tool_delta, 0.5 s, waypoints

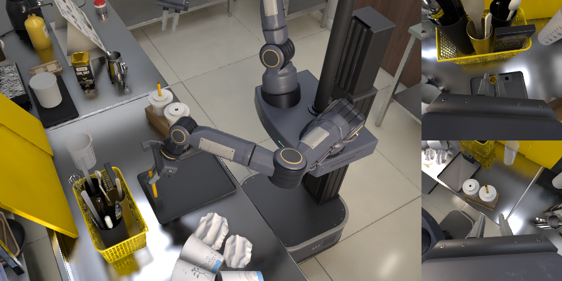R -173 873 1335, -21 84 -50, -93 0 38, 30. L -206 1053 767, -51 85 -13, -26 0 97, 11. Base. Camera 2009, -1 75 66, 100 2 0

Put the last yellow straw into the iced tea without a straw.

R500500500 L537507432499500502499 B500500500
